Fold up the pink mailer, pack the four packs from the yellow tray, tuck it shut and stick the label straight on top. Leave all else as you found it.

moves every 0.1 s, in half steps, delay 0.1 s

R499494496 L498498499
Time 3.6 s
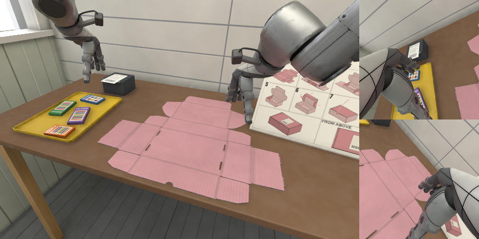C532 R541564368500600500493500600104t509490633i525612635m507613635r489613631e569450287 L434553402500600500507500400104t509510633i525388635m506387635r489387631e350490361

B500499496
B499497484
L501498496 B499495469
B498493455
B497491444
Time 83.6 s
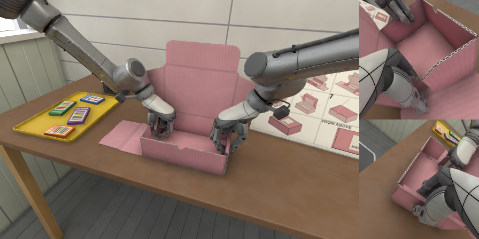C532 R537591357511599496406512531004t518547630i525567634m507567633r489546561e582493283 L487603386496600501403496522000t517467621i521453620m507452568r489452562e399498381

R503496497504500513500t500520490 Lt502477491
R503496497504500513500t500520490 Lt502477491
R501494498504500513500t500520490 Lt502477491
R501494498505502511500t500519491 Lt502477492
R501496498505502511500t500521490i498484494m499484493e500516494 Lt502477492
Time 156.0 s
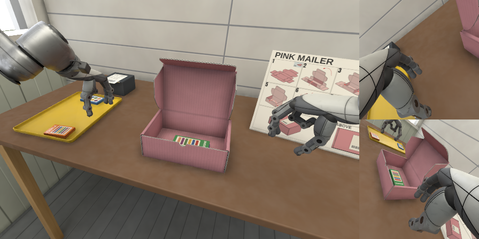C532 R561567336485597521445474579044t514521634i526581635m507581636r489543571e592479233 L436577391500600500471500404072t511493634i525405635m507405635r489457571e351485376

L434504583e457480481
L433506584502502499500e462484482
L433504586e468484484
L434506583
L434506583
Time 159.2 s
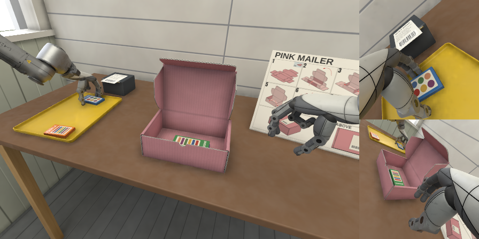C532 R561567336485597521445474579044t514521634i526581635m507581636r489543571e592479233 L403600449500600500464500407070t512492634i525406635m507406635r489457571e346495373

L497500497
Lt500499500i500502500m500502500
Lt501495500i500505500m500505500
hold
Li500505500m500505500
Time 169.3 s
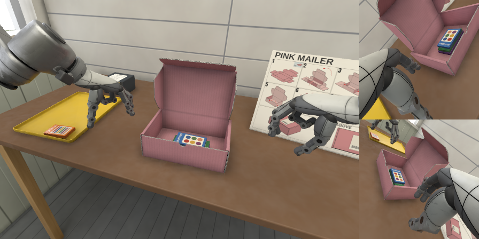C532 R561567336485597521445474579044t514521634i526581635m507581636r489543571e592479233 L451575370500600501425501434102t509508634i526390636m507390635r489456571e360485379

L393512539498546501500e396454449
L395512541498548501500e413458450
L395512541498548501500e431458455
L395512541498546499500e452464464
L395514541498546501500
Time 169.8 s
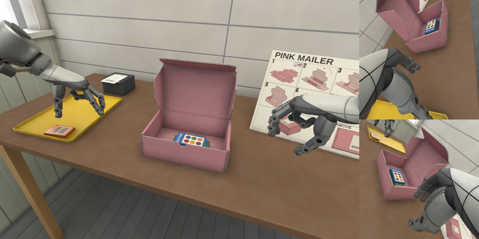C532 R561567336485597521445474579044t514521634i526581635m507581636r489543571e592479233 L423578380500600501404501473102t509508634i526390636m507390635r489456571e333473366

L395512541498546501500
L401512539498544501500
L414510533498538501500
L432508526501530502500
L463504515501518502500
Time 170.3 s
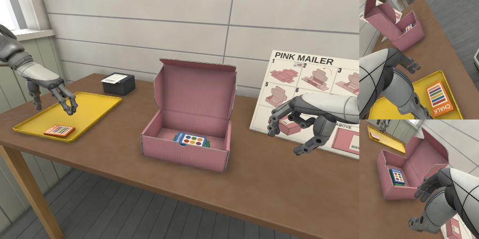C532 R561567336485597521445474579044t514521634i526581635m507581636r489543571e592479233 L399581390501600500400501509102t509508634i526390636m507390635r489456571e325469360

hold
L498500499
hold
hold
hold
L502500499
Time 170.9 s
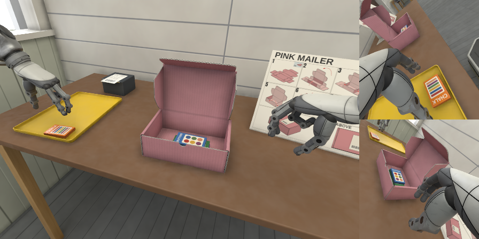C532 R561567336485597521445474579044t514521634i526581635m507581636r489543571e592479233 L394582392500600500401500517102t509508634i526390636m507390635r489456571e325469360

hold
hold
hold
L506520492t501497500i500501500m500503500
L513542486t501496500i500503500m500504500
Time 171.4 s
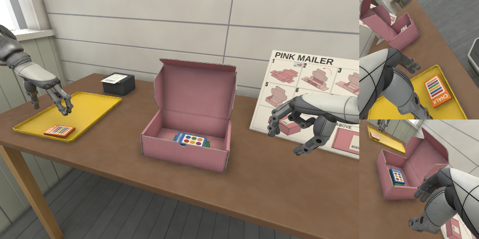C532 R561567336485597521445474579044t514521634i526581635m507581636r489543571e592479233 L395582392500600500401500517102t509508634i526390636m507390635r489456571e325469360

L516552483
L516552485t500498500i499500500
L509544489t500492501i500503500m500505500r500500498
L504534493t500501500i500502500m500501500r500501500
L501528496t500502500m500499500r500500501
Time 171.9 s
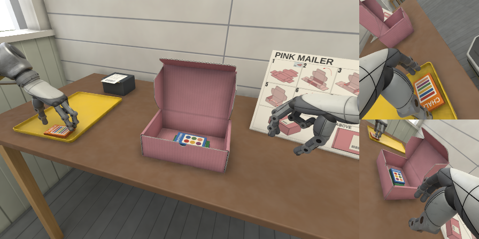C532 R561567336485597521445474579044t514521634i526581635m507581636r489543571e592479233 L399596389500600500401500517089t510500634i525394636m507396635r489456571e328480363

L499526498500502500500r500500501
L498516499
hold
hold
Lt500499500m500502501
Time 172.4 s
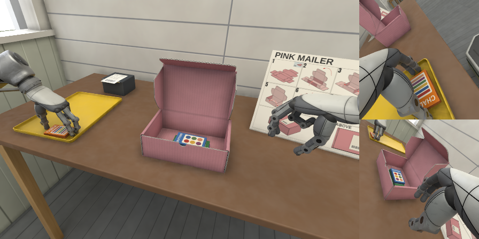C532 R561567336485597521445474579044t514521634i526581635m507581636r489543571e592479233 L399600388501600500402501518093t510504634i526395636m507394635r489457572e329484363

Lt501496500i500504500m500506501
Lm500505500
Lt501497500
Lt501496500i500503500m500505500
Li500503500m500505501
Lt501496500i500503500
Lt501496500i500503500m500505500
Li500504500
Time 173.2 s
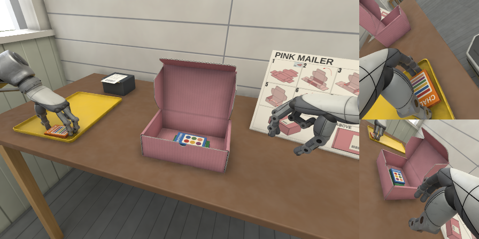C532 R561567336485597521445474579044t514521634i526581635m507581636r489543571e592479233 L399600388501600500402501518080t511497634i526401636m507399635r489457572e329484363

Lt500501500i500499500m500505500
Lm500505500
hold
Lt500496500i500501500m500502500
Lt501488500i500505500m499504500r500500497
Lt501481500i499509501m499508500
Lt501481499i499509500m499510499r500500497
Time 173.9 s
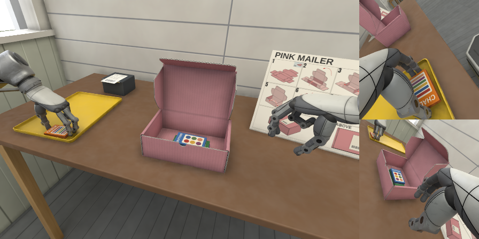C532 R561567336485597521445474579044t514521634i526581635m507581636r489543571e592479233 L399600388501600500402501518076t511495634i526402636m507402635r489457570e329484363

Lt501480499i499510500m500512499r500500497
Lt500481499r500500497
L500498500t500481499r500500497
L499486498t500481499r500500497
L499472498t500481499r500499497
L499464498t500480499m500510499r500499497
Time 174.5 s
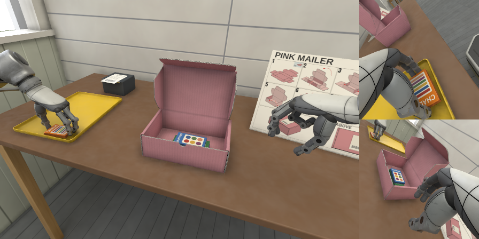C532 R561567336485597521445474579044t514521634i526581635m507581636r489543571e592479233 L399599388500600500402500518075t511494634i525403636m507403635r489457565e329483363

L498466499t500480499
L499478498t500480499r500499498
L499492498t500480499
Lt500480499i500509500r500499499
Lt500480499r500498499
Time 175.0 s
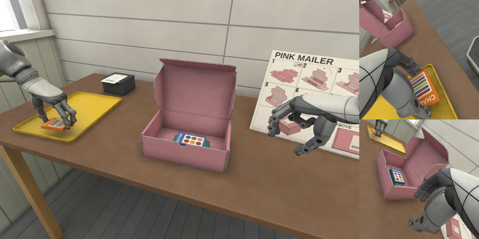C532 R561567336485597521445474579044t514521634i526581635m507581636r489543571e592479233 L399593388500600500402500518075t511494634i525403636m507403635r489455561e328478363

L501494498t500480499
L512478492t500480499e508480506
L528462488500498500500t500480499
L553452481500488500500t500480499
L571450471500474500500t500480499
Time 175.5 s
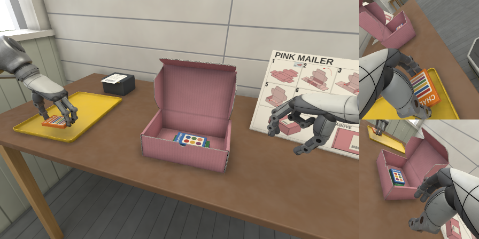C532 R561566336485597521445474579044t514521634i526581635m507581636r489543571e592479233 L402589387500600500402500517075t511494634i526403635m508403635r489453560e329474363

L586460465500460500500t500480499
L595474462500448500500t500480499
L600480463501444498500t500480499
L599480461501444498500t500480499
L599482459502444499500t500480499
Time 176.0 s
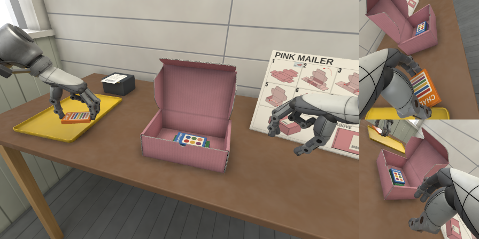C532 R561567336485597521445474579044t514521634i526581635m507581636r489543571e592479233 L426580379500600500402500478075t511494634i526403635m508403635r489453560e335473367

L599482461502444499500t500480499e586550546
L601484461501446498500t500480499e605554547
L602486463501448498500t500480499e623554544
L602490463502454499500t500480499e640552537
L602492464502458499500t500480499e647546526
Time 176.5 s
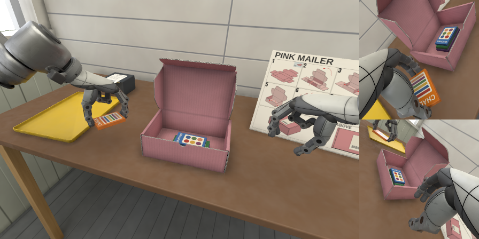C532 R561567336485597521445474579044t514521634i526581635m507581636r489543571e592479233 L450576370500600499423500436075t511494634i526403635m508403635r489453560e358486379

L602496464500460500500t500480499
L604498464500462500500t500480499
L604500464502464501500t500480499e647542489
L604498470502466501500t500480499e641532478
L602498487502470499500t500480499e621528472
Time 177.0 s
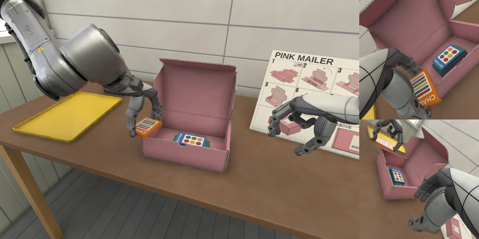C532 R561567336485597521445474579044t514521634i526581635m507581636r489543571e592479233 L481575360500600500457500410075t511494634i526403635m508403635r489453560e397497381

L598500509501476498500t500480499e598516472
L588504539499486498500t500480499e571506478
L576508561t500480499e548500484
L554524557t500480499e534508486
L535540542501500498500t500480499
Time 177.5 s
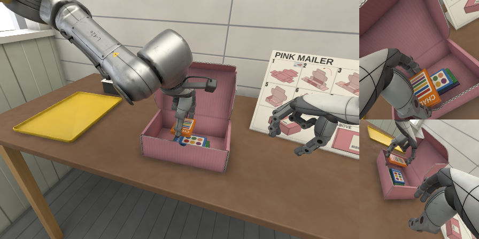C532 R562567336485597521445474579044t514521634i526581635m507581636r489543571e592479233 L507576366499600499474499403075t511494634i526403635m508403635r489453560e421500375

L516552520t500480499
L504554505t500480499
L496546501t499480499
L498534499t500485500i499507501m499508500
L498518499t500495500i500502500m500503500
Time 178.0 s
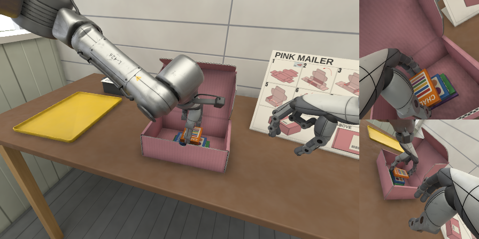C532 R561567336485597521445474579044t514521634i526581635m507581636r489543571e592479233 L512589372500600500474500403075t511494634i526403635m508403635r489453560e424508372

Lt500501500i500499500m500499500
hold
Li500499500m500499500
Lt500501500i500499500m500499500
Lt500502500i500497500m500497500
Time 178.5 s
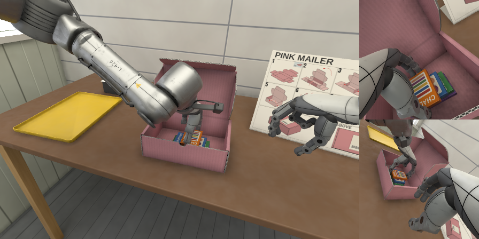C532 R561567336485597521445474579044t514521634i526581635m507581636r489543571e592479233 L512591372500600500474500403078t511496634i526402636m508402635r489453560e424510371

Lt499507500i500494500m500494500r500502503
Lt499507500i500493500m500493500r500503507
Lr500503507
Lm499498500r500501506
Li499500500r500500504
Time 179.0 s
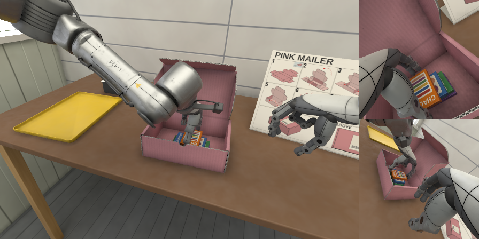C532 R561567336485597521445474579044t514521634i526581635m507581636r489543571e592479233 L512591372500600500474500403093t510504634i526394636m508394635r489456566e424510371

Lr500500503
Lr500500502
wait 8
L496498499
hold
hold
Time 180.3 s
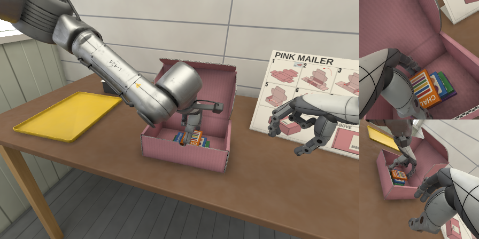C532 R561567336485597521445474579044t514521634i526581635m507581636r489543571e592479233 L512591372500600500474500403094t510504634i525394635m507394635r489456571e424510371

hold
R488474508500506500500t499497500i500503500m500503500 L498484499e505486503
R480448516499512498500t499493500i500507500m500507500 L498466499t500498500i500501500m500502500e504474507
R475432522499514498500t498490500i500510500m500510500 L495444497t501495500i500505500m500506500e501466510
R467426524502516499500t498489500i500511500m500511500e498486492 L491430492t501492500i500508500m500509500e498460513
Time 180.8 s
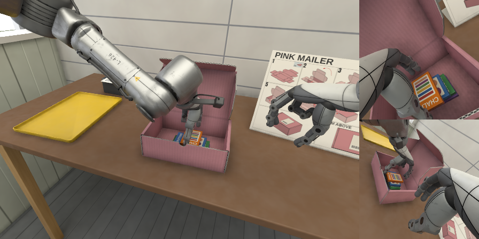C532 R560560339487597521449475583053t513516634i526586635m507586636r489543571e592473234 L512587372500600500474500403092t510503634i525395636m507395635r489456571e424507372

R465422523502518501500t498489500i500511500m500511500e499514482 L478436475t502490500i500510500m500510500
R465422523502518501500t498489500i499510500m500511500 L459454451t502490500i500510500m500511500
R463422529502520499500t498489500i499510500m500511500 L442472442500500500500t502489500i500511500m500511500
R454428536500522500500t498489500i500510500m500511500 L432486443499498496500t502489500i500511500m500511500
R444444545500524500500t498490499m500511500 L424494468493494481500t502490500i500510500m500505500e426518517
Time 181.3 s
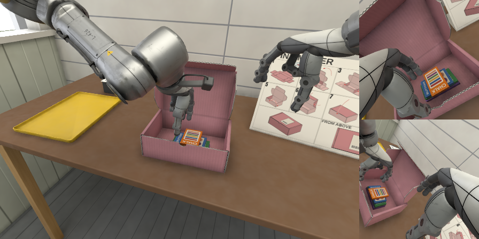C532 R551539346491597523464475590089t510498634i525603636m507604636r489543571e591473231 L502574362502600501474501403060t512488634i525411636m507412635r489456571e418501376

R438458551502526499500 L420500496486492466500t500497500i500504500m500505500e381526520
R431474555504528501500i500504499 L420504519482490457500t500498500i500503500m500503500e349534512
R427488556504528501500 L426506532480490454500i500502500m500501500e337536499
R426496554502526499500 L429508537482490451500t501488499i500508499m500505499r500500499e334538481
R426498554502526499500 L432508538482488451500t500499500i500501500m500501500r500500501e338538465
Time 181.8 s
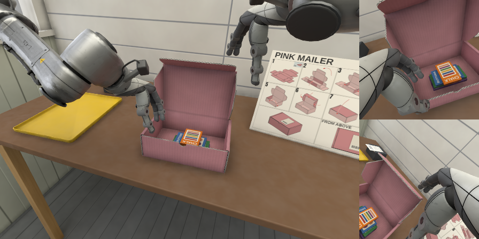C532 R534531361497596526488473596104t509490633i526611635m507613636r489543571e592489249 L484574364536593489482495402046t513481634i525419636m507418635r489456571e385508379

R426498554501526498500 L441510534483490457500t500501500e363536458
R424500555499526498500 L454514530487492462500e394532458
R426500554500526500500 L473518522491494476500i500498500e439526468
R426500554501526498500 L492522517497498488500
R433508550499524498500e429526608 L507522510498500494500
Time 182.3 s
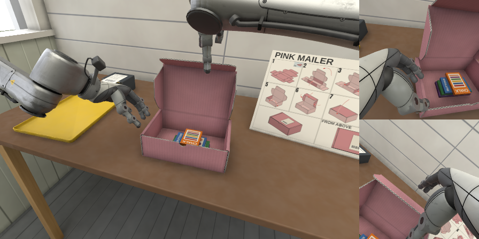C532 R514530377503596527513473595104t509490633i526612635m507613636r489543571e580505281 L473577372564575483486489402044t514480634i525419636m507419635r489456572e354516370

R440518546499520498500e434522588 L510522507
R459532531501514498500e451526554 L508520506
R477544515 L502520501
R489550505500502500500 L501518498
R497552503 L500522494
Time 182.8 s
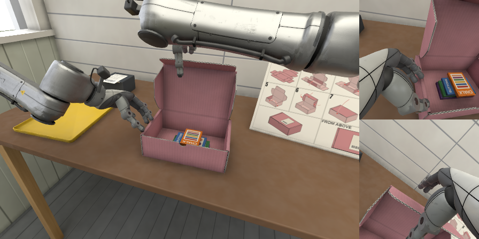C532 R503538386508596526525472593104t509490633i526612635m507613636r489543571e566512300 L475582374565574482486489402044t514480634i526419635m507419635r489456572e355521368

R499556502 L501524496
R501554502e495526489
R498542484498500501500 Lt500501501
R491522463496500501500 Li497500500
R486510446495500504500
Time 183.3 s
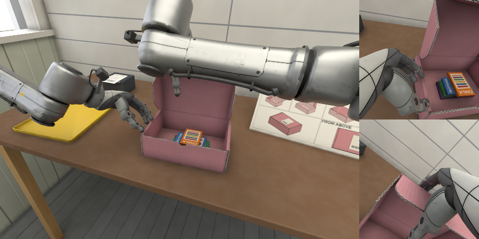C532 R501551384508596525526474593104t509490633i526612635m507613636r489543571e564519298 L475582374566573482486489402044t514480634i527419635m507419635r489456572e354521367

R484506438494500502500r501500500 Lt500500501i496499501
R484508436492500502500i500499501e508508485
R484512438488500503500
R487518448485500504500 Li496499500
R490526457483500505500r499500500 Li495499500
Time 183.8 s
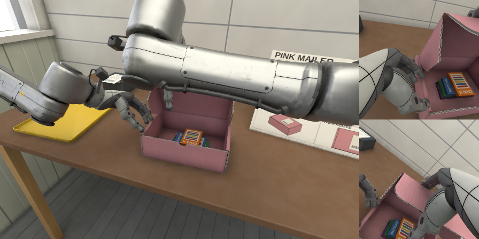C532 R497554368505598518526481595104t509490633i526615634m507614636r490543571e565523293 L475582374566573482485489402044t514480634i527419636m507419635r489456572e354521367

R494534473476500505500m500498500
R500534492471500506500i499497501m500498500
R506534513467500509500m500498500 L501524496499496504500
R511532530465500510500m500498500e495480524 Li495500500
R512528536469500509500e492478529 Lt500501501
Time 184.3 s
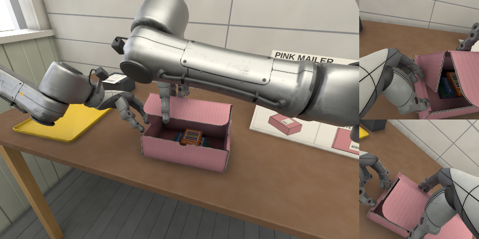C532 R496563364499600494527506596104t509490633i525612635m507613635r489543571e564525293 L475582374566573482484490402044t514479634i526419635m507419635r489456572e354521367

R512528534475500507500
R507530525494500502500
R506532513515500496500i501499500 Lt500502500i495500500
R504532507524500495500i501500500 L503524495
R504528507522500496500t500503501
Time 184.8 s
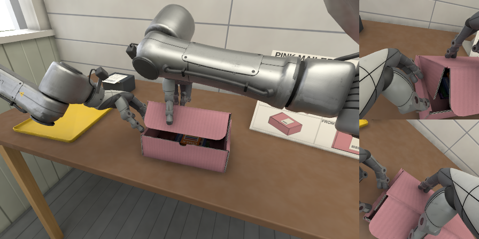C532 R497571371497599487526513596104t508488632i525611635m507612635r489543571e562524297 L475582374566573482485489402044t514480634i524419635m507419635r489456572e354521367

R505526511515500496500
R506522515513500496500t501505502m500501501
R506522513513500496500i500501500m500501500
R507524509516500498500t501509503 Li498499500
R505524503516500498500t501510503
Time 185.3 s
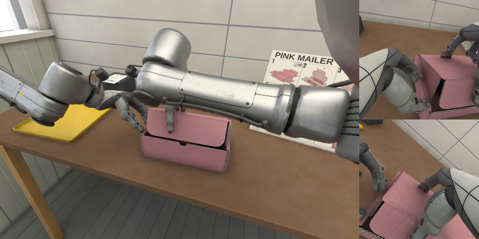C532 R498576374501600501526498596104t508484631i526612635m507613635r489543571e561530293 L475582374566573483485490402044t514480634i524419635m507419635r489456572e354521367

R501526496515500496500t501511504 Li498499501
R499520496t502512504
Rm499498501
R501508502t502513504 Lt500500501
R501508504498502501500t502513504i499498501m499496502 Lt500500501
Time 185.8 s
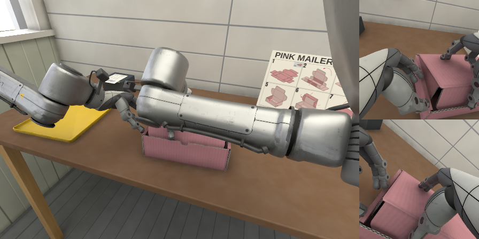C532 R498579373503599511526488596104t508487632i526614634m507616635r489543571e560534289 L475582374566574484486491401045t514480634i525419635m507419635r489456572e354522367

R501508504t502513504 Lt500499500
Rm499495501 Lt500500499
Rt502514504i499497501m499494501
R501508498496500501500i499496501e502494501
R501508487496498501500m499493501e507492496 Li498499501
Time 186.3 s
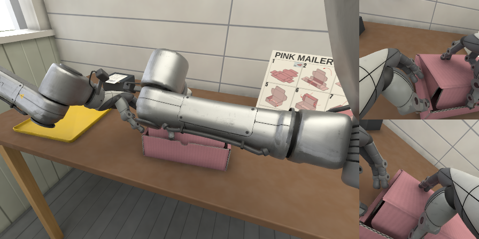C532 R498580373503599512525488596104t509488632i526614634m507616635r489543571e561535288 L475582374566574484486491401045t514480634i525419635m507419635r489456572e354522367

R499506482496496501500t502513504m499491502
R500506479498496501500i500494502m499489502
R499504475500498500500t501509502i500493503m500488502 Li497497500
R497500474502500499500i500492503m500486502 Li497496500
R495500468t501504501i500491503m500486502
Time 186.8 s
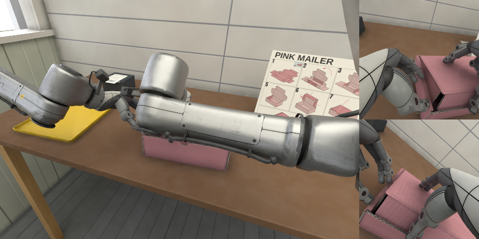C532 R498579369504599514523485596102t510498635i525615634m506617635r489543571e562535285 L475582374566573484486491401044t514480634i526420635m507419635r489456572e354522367

R493498462t500498500m500488501 Lt500499501i497496501
R492494457t499491498
R491494453494500502500t499490497m501495500e507500490
R492500459i500502499 Li497496501
R493508469496500501500i500504499m501499501
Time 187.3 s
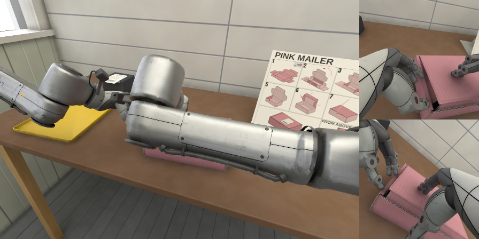C532 R495578358503599513523487596099t509492634i525608636m507607636r489543571e564536281 L475582374566574484486491401043t514479634i526419635m507419635r489456572e354522367

R496518478498500501500t500498500i500505499m500500501
R498526486502500499500m500501500 L503518495i496496501
R500526494 L499504496t499504500i496492501m500496500
R501520496m500500499 L493486498t499507499i496489500m500495500e499478511
R499512498m500501500 L471470502t499506499i497490500e477462509
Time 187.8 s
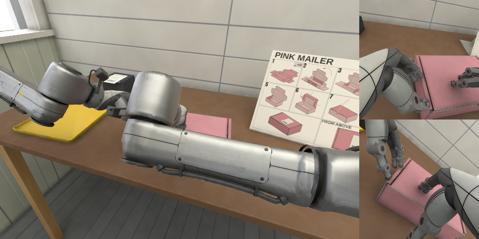C532 R495584354504599514523486596104t509490633i525611635m507610635r489543571e563540277 L475582374565574483486490402048t513481635i524416636m507417635r489456572e354522367

L447454505t500502499i501498499e452450499
R499506496m499502501 L431458505i503504500e437448489
Rm499502501 L427464506t500499500e433448484
Rm500502501 L437472506i502503500e441456482
Rm500502501 L451478504e453466482
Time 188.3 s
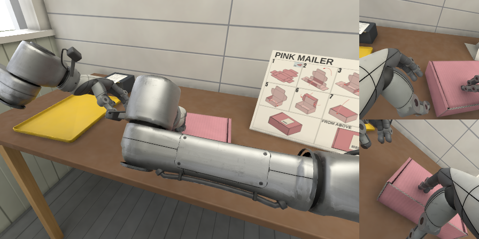C532 R494584354504599514523485596104t509490633i525611635m506611635r489543571e563541277 L459572376565574483487489402054t513484633i525413636m507414635r489456572e341509366

L471486502e474478489
Le489490497
Rm500502501
Rm500503501
hold
hold
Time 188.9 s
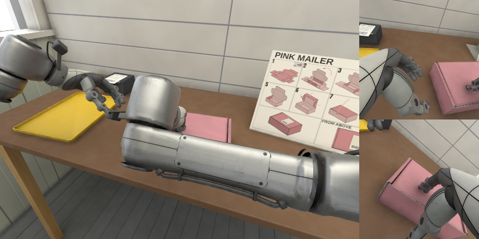C532 R494584354504599515523485596104t509490633i525611635m507612636r489543571e563541277 L453569376565574482486489402054t513484634i526414635m507414635r489456572e334504363

hold
Rm501503500 L504502499
hold
Rm501503500
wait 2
Rm500502500 Lt500501500i500499500
Lt499505501i498494501m500508497
Lt497514502i495485502m499524483
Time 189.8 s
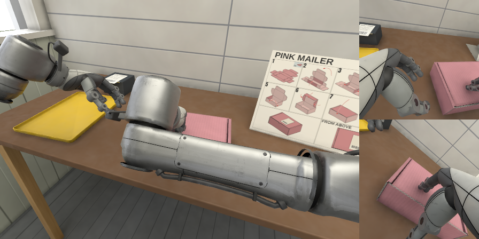C532 R495584354504599515523485596104t509490633i525611635m507614635r489543571e563541277 L454570376565574482486489402054t513484634i526414635m507414635r489456572e334505363

Rm500501500 Lt496520500i493482500m499534463
Lt497520498i494483498m500528452
Li495489497m501514469
Ri501502499m500500501 Lm501504487
Lm501501494
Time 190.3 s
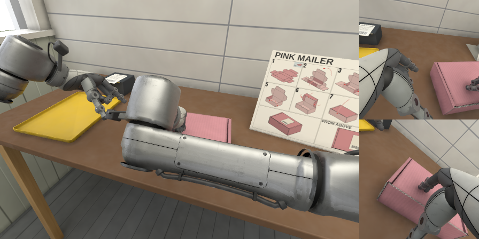C532 R494584354504599514523485596104t509490633i525611635m507614635r489543571e563541277 L454570376565574482486489402071t509508633i518390635m506452586r489456572e334505363

Ri501503499 Lm500500495
R502496499t501505501i500501500m500497501 L496498507504500501500t501495501i500502501
R502476499t501509501i500497500m500493500 L484498532516498506500t501491501i500505500
R511458503498492501500t502511501i500492500m500490500e522466510 L472500554526496509500t502489501i500508500
R532456510498476499500t502511500i500490500m500489500e551436498 L466500562530496510500t502489500i500509500
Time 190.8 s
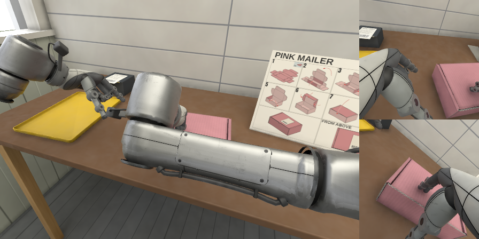C532 R495583354504599514523486596103t509493634i526610636m507612636r489543571e563540277 L453570378564575485487491401068t509507634i516392636m506453580r489456572e333504363

R554464514496464499500t502510500i500490499m500489500e569414480 L463500567532496512500t502490500i500509500
R567478516496456499500t502510500i500490500m500489500e572406467 L462500571535496513500t502490500i500510500
R570486519496452499500t502510500i500490500m500489500 L463500573537494512500t502490500i500510500
R571488521496452499500t502510500i500490500m500489500 L463500573537494512500t502490500i500511500e499506498
R571488521496452499500t501509500i500490500m500489500 L461502574535496513500t502490500i500511500e502502501
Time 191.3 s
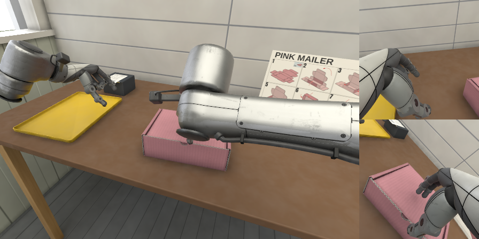C532 R508575359502599511489490599065t512511634i525593636m507593635r489543571e579518272 L442570401554583514490523403041t512489634i516409636m506453580r489456572e330504361

R571488521496452499500t500505500i500498500m500497500 L461502574535496513500t501491500i500511500e504510499
R573488521496452499500t500498500i500499500m500499500 L461502574537494512500t501492500i500511500e504514499
R571488521494452500500t500499500i500498500m500498500 L461502574536494510500t501493500i500506500
R564488519494456502500t500504499m500497499 L465504566532496512500t501493500i500506500
R551488517498468501500t501520497i499491499m500491498r500501498 L473504549526496509500t500495499i501509498m500500499r500500499
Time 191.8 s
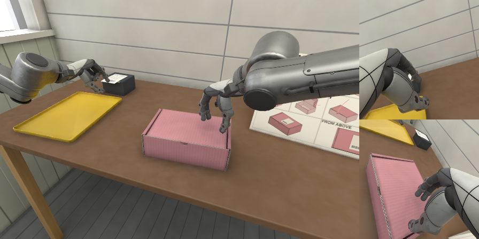C532 R527573364500600505446495584052t513517634i525585636m507584636r489543571e587489273 L431571423543579544489553416020t514475634i516425636m506453580r489456572e331506361

R541490513498478499500t500501500i500498500m500499500r501500500e473406558 L479500535518496505500t500501500i500502500m500499500
R536492510497482497500t499496501r500500501e471428552 L482500530516498504500t500499500i499500500m500500501
R534492509499480496500e484474530 L482500532516498506500t500493499i500506499m501500500
R541492513496470495500e501536504 L476502546523498508500t500501500i499500500m500500501
R554490516493460498500e506572498 L468502563530496510500t500500501
